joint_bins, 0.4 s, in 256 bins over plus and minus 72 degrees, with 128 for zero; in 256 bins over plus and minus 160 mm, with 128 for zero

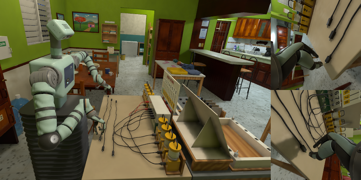R joints 14 41 -52 137 41 -139 102, 309 -218 54, 0 -42 -91, 100 -1 0, 9, tips 13 24 104, 13 54 105, 6 37 62. L joints 5 96 -49 132 23 -69 95, 307 449 55, 0 43 -90, -100 1 0, 9, tips 12 -24 104, 13 -55 105, 5 -36 62. Torso joints 303. Base. Camera 431 -1018 676, 10 92 -37, 99 -8 6

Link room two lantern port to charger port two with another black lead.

130 129 123 124 123 135 128 29 128 128 128 128 128 128 128 128 128 128 122 127 124 126 127 127 27 128 128 128 128 128 128 128 128 128 128 128 128 128
